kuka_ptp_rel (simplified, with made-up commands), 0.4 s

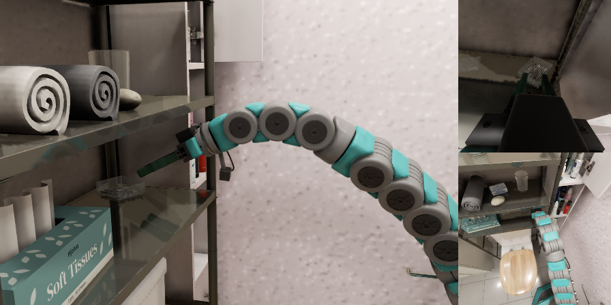R joints 28 10 -11 6 21 19 3, 817 -55 995, 89 -8 -45, -10 -99 -3, 29. Torso joints 198. Camera 567 805 1224, 8 -97 -21, -100 -8 -1

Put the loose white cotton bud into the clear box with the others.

PTP_REL {A1 -3.76, A2 -4.53, A3 1.60, A4 5.55, A5 3.97, A6 -2.13, A7 -6.71}
GRIP(59.8)
